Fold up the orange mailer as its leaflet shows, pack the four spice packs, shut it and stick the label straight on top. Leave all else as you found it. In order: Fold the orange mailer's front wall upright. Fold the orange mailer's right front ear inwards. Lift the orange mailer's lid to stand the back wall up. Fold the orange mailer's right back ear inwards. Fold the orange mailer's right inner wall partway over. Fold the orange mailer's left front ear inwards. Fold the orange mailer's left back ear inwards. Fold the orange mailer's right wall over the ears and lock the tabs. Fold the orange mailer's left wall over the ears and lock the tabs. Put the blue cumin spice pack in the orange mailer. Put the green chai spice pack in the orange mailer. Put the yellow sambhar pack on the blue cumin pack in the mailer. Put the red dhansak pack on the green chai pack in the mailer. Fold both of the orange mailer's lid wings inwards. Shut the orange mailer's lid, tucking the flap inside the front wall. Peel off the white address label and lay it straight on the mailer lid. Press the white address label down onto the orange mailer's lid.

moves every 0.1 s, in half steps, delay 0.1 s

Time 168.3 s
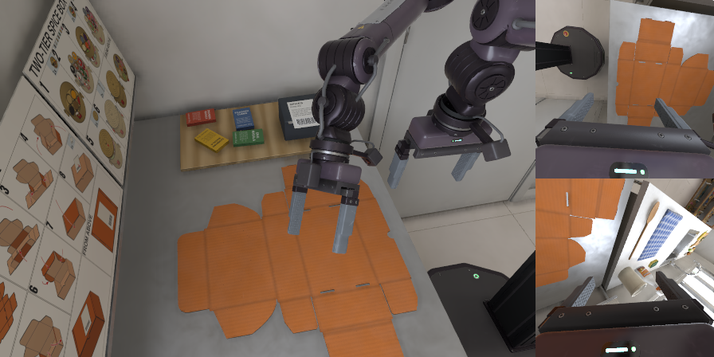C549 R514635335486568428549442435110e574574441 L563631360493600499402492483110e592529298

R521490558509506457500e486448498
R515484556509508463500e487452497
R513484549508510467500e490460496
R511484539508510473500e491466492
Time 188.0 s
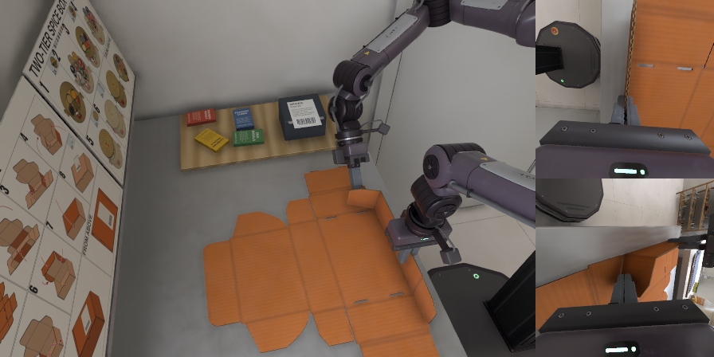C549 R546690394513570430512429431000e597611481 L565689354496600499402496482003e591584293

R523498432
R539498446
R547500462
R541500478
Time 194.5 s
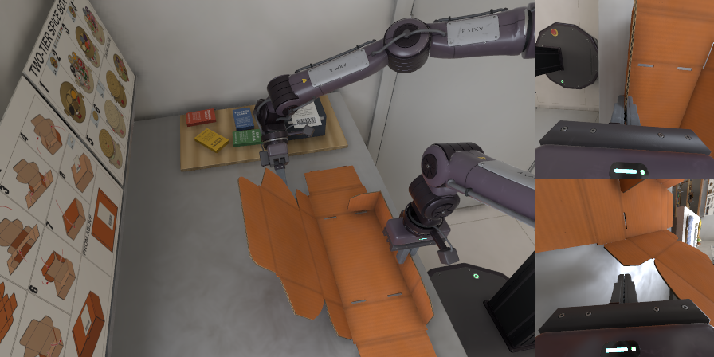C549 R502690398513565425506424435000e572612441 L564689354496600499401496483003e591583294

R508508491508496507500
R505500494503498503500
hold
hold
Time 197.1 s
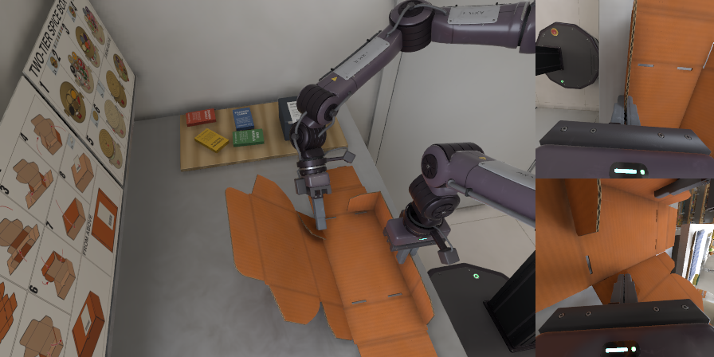C549 R523689374512571430512429430000e578611458 L564689354496600499402496483003e591583294

R528476535
R523474555
R517478568500500500540
R514476563500500500540
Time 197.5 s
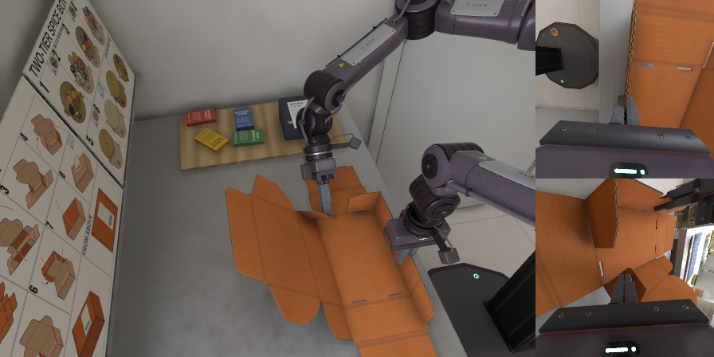C549 R527684386511571430512429430000e584607469 L564689354496600499402496483003e591583294

R518472553500498500540
R519462560500498500540
R522454572500500500540
R521456582500500500540
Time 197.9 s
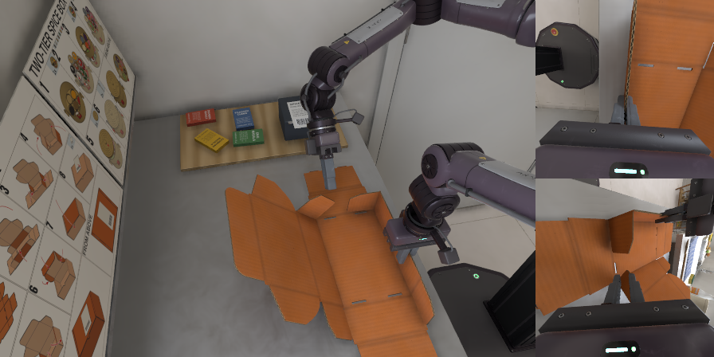C549 R530678398512571430512429430021e589604475 L564689354496600499402496483003e591583294

R514460587500500500531e527472529
R507462589 L504496498506500502500
R503464588 L504486498509500505500
R502470579 L504474495515500508500
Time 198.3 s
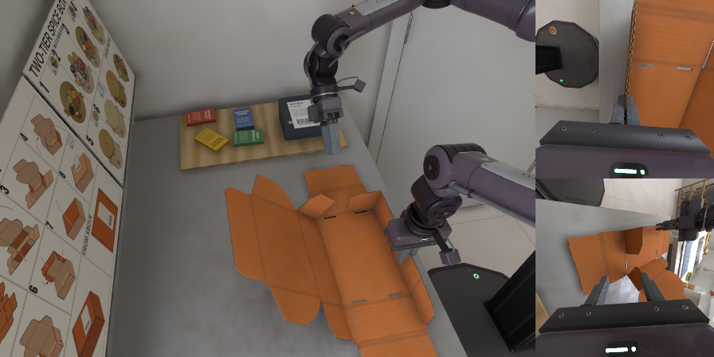C549 R532668421511570430512429431060e598598484 L564688353494600501402494483003e592583291

R503476569 L504466493518500510500
R504498544 L506464490522500511500
R505520518 L508464488522498511500
R504520495 L506468487519498509500e533492444
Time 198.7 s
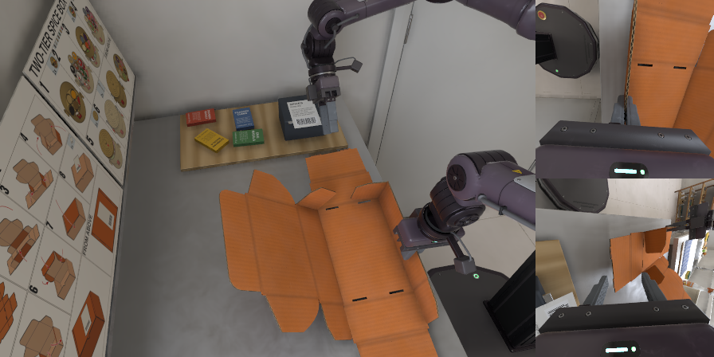C549 R532668431511570430512429431060e599597485 L565681352485598515403488481003e598580277

R504510480 L504474490516498506500
R509504460 L504486495509500505500
R513502442 L504494498503500505500
R513502437e495502496 L504502501499498504500
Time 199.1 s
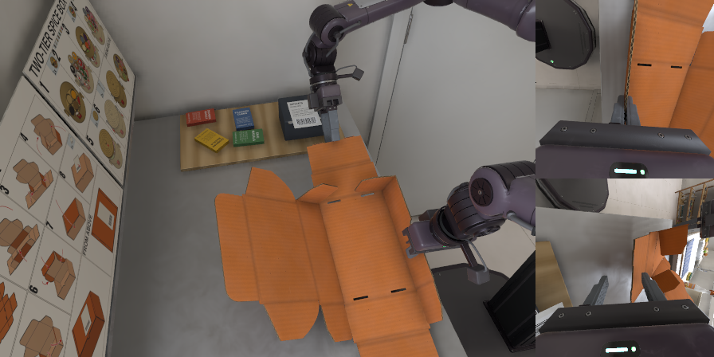C549 R534670423512571430512429430060e599599485 L566677350481596521403485480003e602579272

R513502440 L503510503496498505500
R511500443504500501500 L502520507492500503500
R511502448511500502500 L502528510486498504500
R510502453521500503500 L504532511479498508500
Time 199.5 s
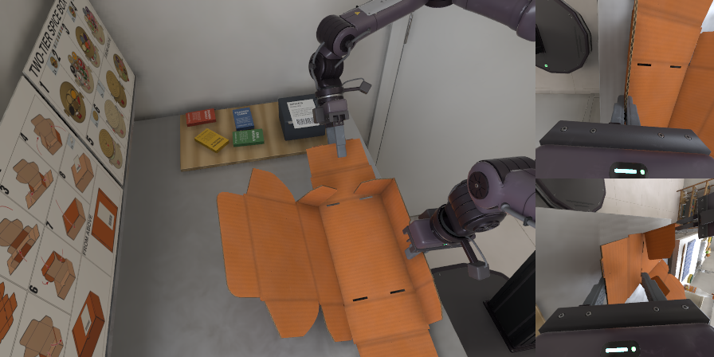C549 R535670412511573432512431428060e599599484 L566680351478596515404481480003e600579276

R510500458529500504500 L506536511477498511500
R509498463532500506500 L508536509478500516500
R508496470534500506500 L508530507481500518500
R506490478534500506500e464472463 L509520502488502516500
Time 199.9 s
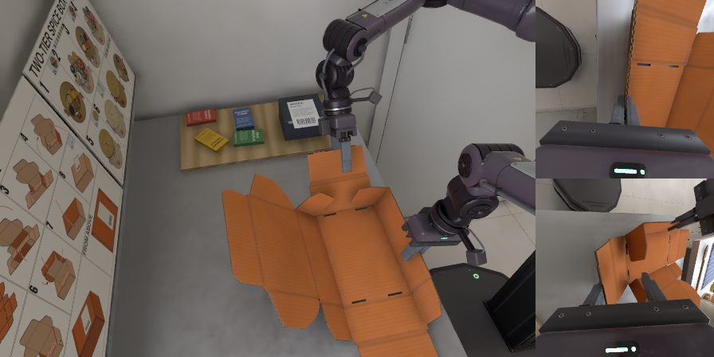C549 R537671404509586449514449415060e594597481 L566688354468595498407468482003e592581291

R505486486534500506500 L506510500494502513500e494500534
R502488491523500504500 L504504498496502507500e497498519
hold
hold
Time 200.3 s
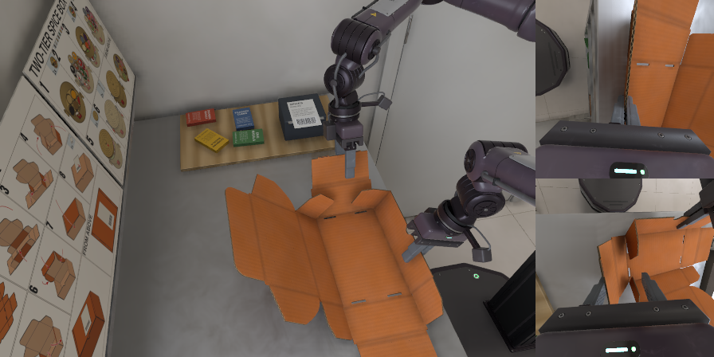C549 R537669401505594467516467407060e588592474 L567690354459591493410459484003e590582300

R503500500500500500460
R503498500500500500460
R504498498500500500460
hold
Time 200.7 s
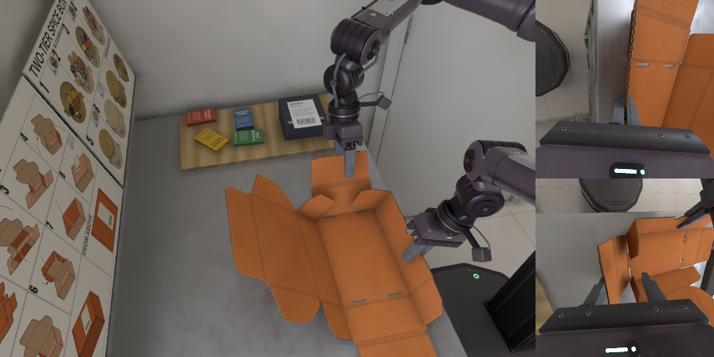C549 R537669402506594467516467407060e588592474 L567690354459591493410459484003e590582300

hold
R501498498500500500460 L503500500
R501498498500500500470
hold
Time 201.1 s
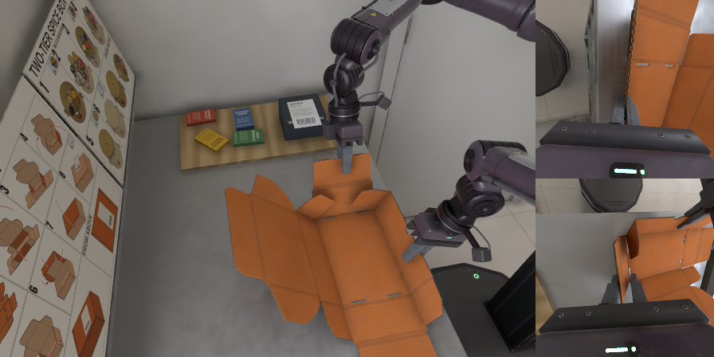C549 R537669402506594467516467407020e588592474 L567690354459591493410459484003e590582300

R503498497
hold
hold
hold
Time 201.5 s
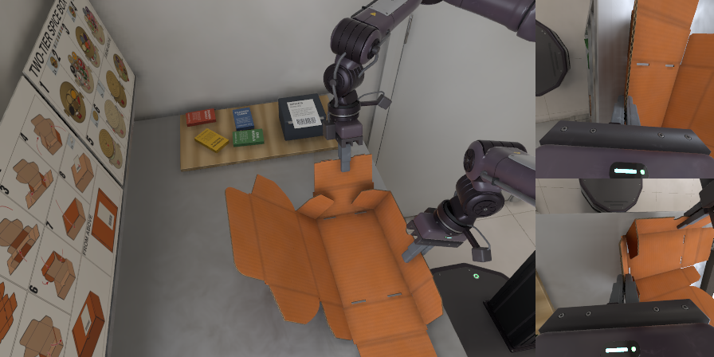C549 R537669402506594467516467407002e588592474 L567690354459591493410459484003e590582300

hold
hold
R505496486510500501500
R507492471520500504500
R510490455529500504500e456464435
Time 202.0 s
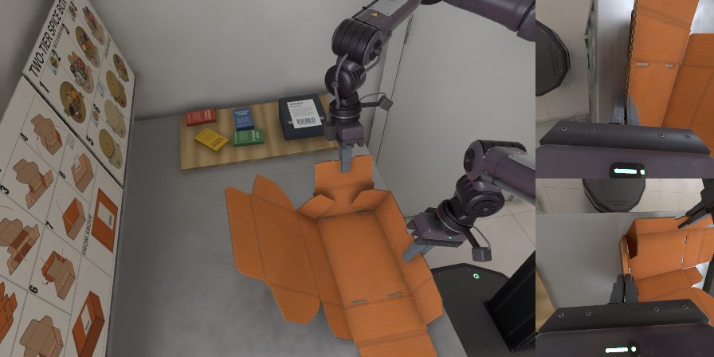C549 R537668400505596472516472405002e587591473 L567690354460591493410459484003e590582300

R511492448533500505500e452446412
R511496445537500506500e453440392
R511502448536500505500e463440382
R508506454530500505500e475454390
